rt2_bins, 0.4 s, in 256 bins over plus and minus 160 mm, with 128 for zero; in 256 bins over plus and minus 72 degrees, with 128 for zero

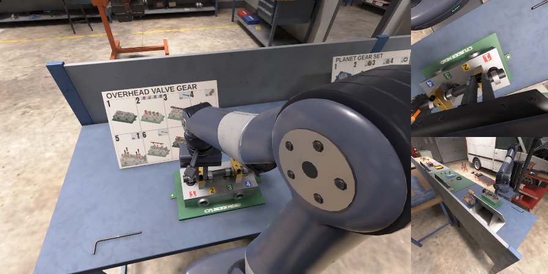R 360 82 142, 0 0 -100, 15 99 0, 12. Base. Head -11 46. Camera 19 138 666, 68 -14 -72, -20 -98 0

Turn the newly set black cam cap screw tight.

0 128 129 127 128 128 37 255 128 128 128 128 128
